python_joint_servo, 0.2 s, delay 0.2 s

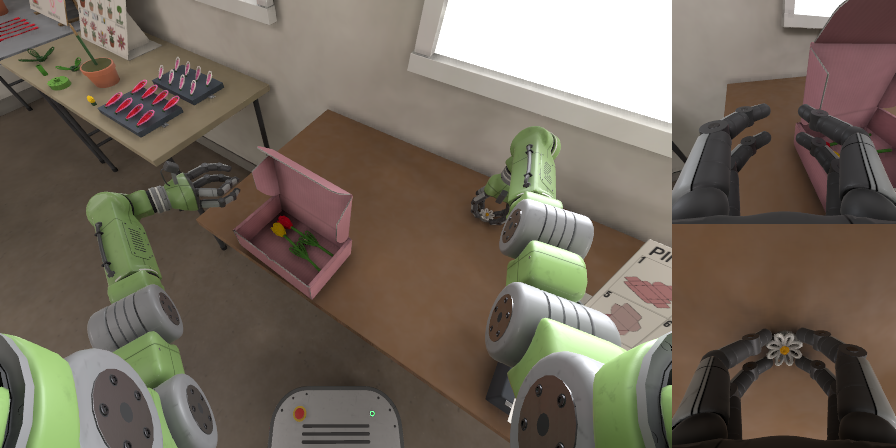R joints 25 48 23 15 32 -103 132, 625 -451 778, 1 0 -100, -57 -82 0, 26, tips 18 -21 147, 18 22 146, -18 21 146, -18 -22 146. L joints 34 5 60 24 113 -109 34, 625 270 921, 55 -81 -21, -82 -57 0, 30, tips 19 23 146, 18 -23 146, -18 -23 146, -18 23 147. Torso joints 635. Base. Head 0 55. Camera 107 0 1471, 57 0 -82, 0 -100 0
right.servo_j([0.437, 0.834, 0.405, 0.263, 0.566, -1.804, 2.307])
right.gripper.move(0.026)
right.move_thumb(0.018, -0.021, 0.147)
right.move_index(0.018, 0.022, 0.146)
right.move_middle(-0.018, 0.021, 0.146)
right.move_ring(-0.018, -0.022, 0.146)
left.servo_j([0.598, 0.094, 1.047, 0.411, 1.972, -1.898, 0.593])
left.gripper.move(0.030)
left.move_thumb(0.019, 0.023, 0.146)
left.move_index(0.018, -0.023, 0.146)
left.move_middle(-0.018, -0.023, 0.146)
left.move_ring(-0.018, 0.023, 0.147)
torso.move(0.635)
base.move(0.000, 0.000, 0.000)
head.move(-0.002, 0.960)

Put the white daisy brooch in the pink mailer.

right.servo_j([0.438, 0.816, 0.428, 0.266, 0.570, -1.814, 2.312])
right.gripper.move(0.011)
right.move_thumb(0.018, -0.017, 0.145)
right.move_index(0.018, 0.017, 0.145)
right.move_middle(-0.018, 0.016, 0.145)
right.move_ring(-0.018, -0.019, 0.145)
